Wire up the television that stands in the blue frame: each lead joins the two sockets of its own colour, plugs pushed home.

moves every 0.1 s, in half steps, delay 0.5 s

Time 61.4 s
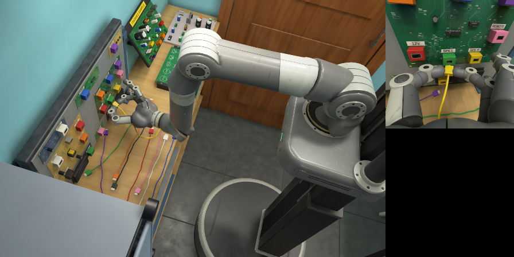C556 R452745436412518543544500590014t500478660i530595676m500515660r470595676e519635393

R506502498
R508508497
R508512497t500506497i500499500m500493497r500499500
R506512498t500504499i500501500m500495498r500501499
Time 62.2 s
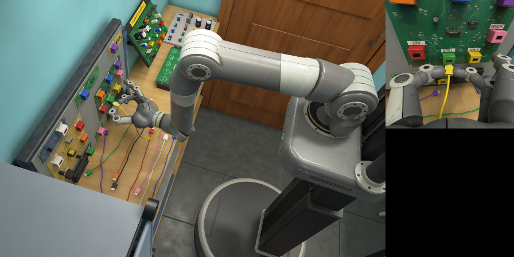C556 R453746435411517543543500590013t500479658i530595676m500516660r470595676e519636394

R504500499
R515500495499502498500
R533500490502506495500i500502499m500494497r500501499e499492485
R550506484505512490500e498488477
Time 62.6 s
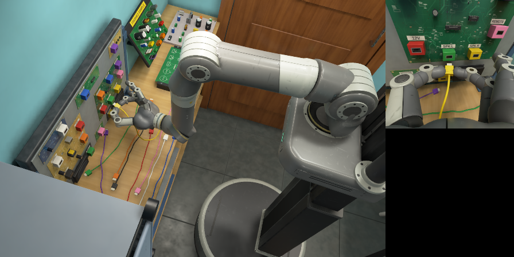C556 R453747435411517543543500590013t500480659i530600674m500516660r470599674e519637394

R556514479503516486500m500493497e499490473
R540532477500516487500t500504498i500498501m500493496r500499500e498504477
R517550477496514489500i500496503m500492496r500496502
R484554485492508495500i500494504m500493496r500494503
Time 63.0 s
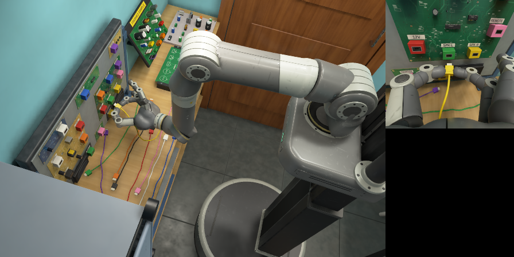C556 R455747435411518543544500590014t500479659i530605671m500516660r470606671e519637394

R457548492488500502500t500503499i500497502m500494497r500497502
R454532502491498503500t500504499m500493497
R462514506494498500500i500499500m500492496r500499501
R477502502t500505498i500497501m500491495r500496502
